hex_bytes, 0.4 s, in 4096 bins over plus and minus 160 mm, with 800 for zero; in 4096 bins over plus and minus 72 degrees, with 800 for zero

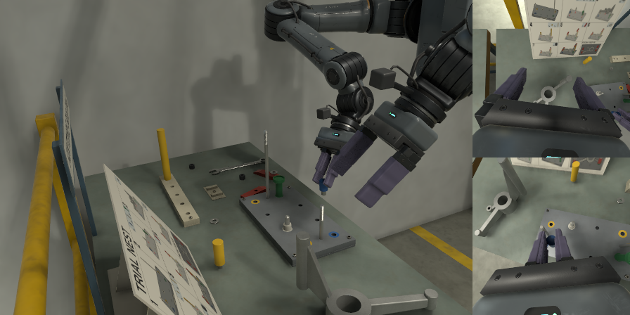R 178 434 830, -45 75 -49, -73 1 68, 19. L 159 280 531, -67 74 -9, -13 0 99, 94. Camera 587, -3 40 92, 100 6 0

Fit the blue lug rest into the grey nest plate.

5FE65AA7A859873799FF8800800800800800800000
